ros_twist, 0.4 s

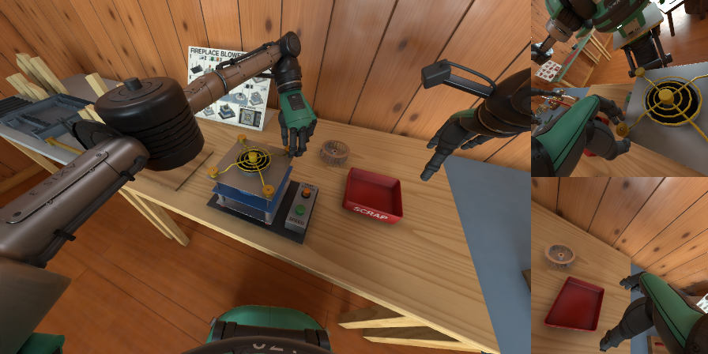R 441 -322 221, 0 0 -100, 82 -57 0, 96, tips 15 -12 123, 21 106 124, 4 106 125, -13 107 122, -28 104 102. L 526 -30 168, 1 0 -100, 91 41 1, 33, tips 15 -23 124, 24 -70 125, 6 -70 125, -10 -40 66, -21 -39 60. Base. Head 4 41. Camera 143 6 481, 65 5 -75, 7 -100 -1

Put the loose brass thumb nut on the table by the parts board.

right_twist: {linear: {x: 0.000, y: 0.000, z: 0.000}, angular: {x: 0.00, y: 0.00, z: 0.00}}
right_gripper: {position: 0.096}
right_thumb: {thumb_x: 0.000, thumb_y: 0.000, thumb_z: 0.000}
right_index: {index_x: 0.000, index_y: 0.000, index_z: 0.000}
right_middle: {middle_x: 0.000, middle_y: 0.000, middle_z: 0.000}
right_ring: {ring_x: 0.000, ring_y: 0.000, ring_z: 0.000}
right_little: {little_x: 0.000, little_y: 0.000, little_z: 0.000}
left_twist: {linear: {x: 0.001, y: 0.000, z: 0.002}, angular: {x: 0.00, y: 0.00, z: 0.02}}
left_gripper: {position: 0.020}
left_thumb: {thumb_x: 0.001, thumb_y: -0.019, thumb_z: 0.000}
left_index: {index_x: 0.000, index_y: 0.015, index_z: 0.000}
left_middle: {middle_x: 0.000, middle_y: 0.018, middle_z: 0.000}
left_ring: {ring_x: 0.000, ring_y: 0.000, ring_z: 0.000}
left_little: {little_x: 0.000, little_y: 0.000, little_z: 0.000}
cmd_vel: {linear: {x: 0.000, y: 0.000}, angular: {z: 0.000}}
head: {pan: 0.00, tilt: 0.00}
